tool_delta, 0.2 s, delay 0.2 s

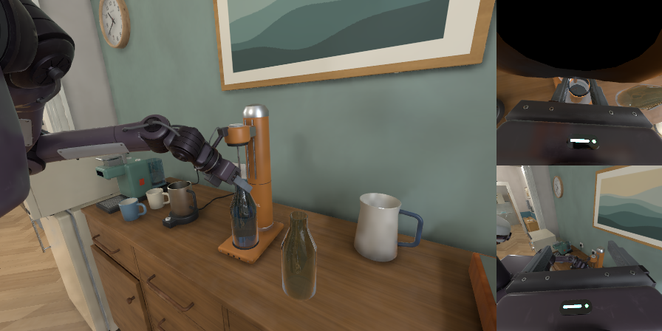R -27 -319 134, -27 7 96, 96 -6 27, 110. L -33 240 607, 57 71 41, 59 0 -81, 40. Camera 452, -2 28 96, 100 7 0

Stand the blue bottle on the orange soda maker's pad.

R500500498500500500500 L495493508500500500528
